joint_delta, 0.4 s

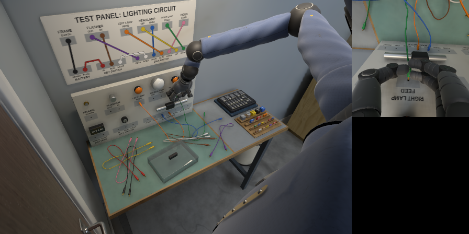R joints 102 51 -118 108 -58 -21 62, 836 -353 202, 42 -6 -90, 16 99 1, 0, tips 0 -14 159, 15 4 160, -15 9 162. Torso joints 875. Base. Camera 110 247 912, 57 -47 -68, -62 -79 3

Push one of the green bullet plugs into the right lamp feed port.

R496495503485503505492500t500520487i500484490m500480488 B500500500
